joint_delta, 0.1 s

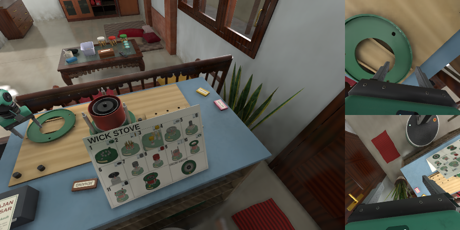R joints 164 71 -126 110 -57 115 -141, 390 -425 543, 0 0 -100, 0 100 0, 110. L joints 84 61 -115 49 109 -65 35, 605 703 58, 1 1 -100, -77 64 0, 72. Torso joints 687. Base. Head 0 47. Camera 134 1 677, 68 0 -73, 0 -100 0

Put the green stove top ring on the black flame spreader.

L492498502495503504497500 B500500500 E500500
